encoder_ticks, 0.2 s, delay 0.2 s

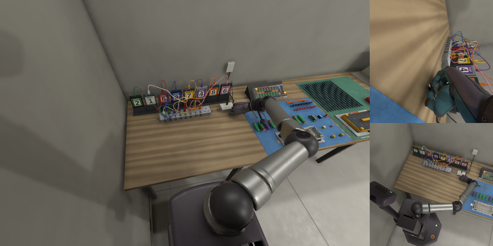R joints 68 91 67 50 -23 64 -142, 615 -323 2, 57 -1 -82, 1 100 0, 2, tips 18 33 107, 19 56 108, 7 45 63, -10 42 56, -22 42 51. Torso joints 686. Base. Camera 16 136 765, 60 -12 -79, -19 -98 0
2818,3087,2810,2622,1784,2778,428,2,18,33,107,19,56,108,7,45,63,-10,42,56,-22,42,51,686,0,0,2048

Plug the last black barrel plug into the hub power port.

2947,3022,2770,2891,1787,2512,578,0,18,40,103,20,50,105,7,44,63,-10,42,56,-21,41,51,686,0,0,2048
